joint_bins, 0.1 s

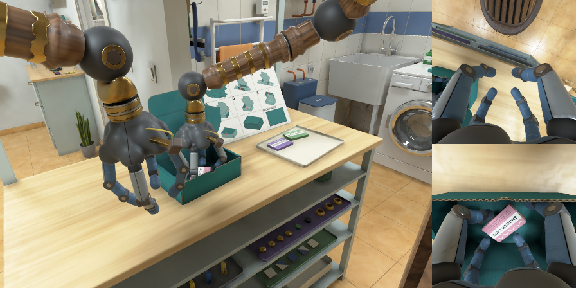R joints 29 54 -107 81 55 -71 13, 617 -54 892, 0 0 -100, 64 77 -1, 70, tips 0 -45 179, 75 0 183, 0 45 179, -64 0 179. L joints 58 79 -132 133 51 -61 60, 400 179 1036, 1 -14 -99, -89 45 -7, 55, tips 0 37 179, 37 0 179, 0 -38 179, -37 0 179. Torso joints 625. Base. Camera -68 329 1377, 75 -49 -44, -57 -82 -4

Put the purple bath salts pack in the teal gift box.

128 128 128 129 128 127 128 91 128 128 128 127 128 128 128 128 128 128 128 128 128 128 128 128 128 128 128 72 128 128 128 128 128 128 128 128 128 128 128 128 128 128 128 128
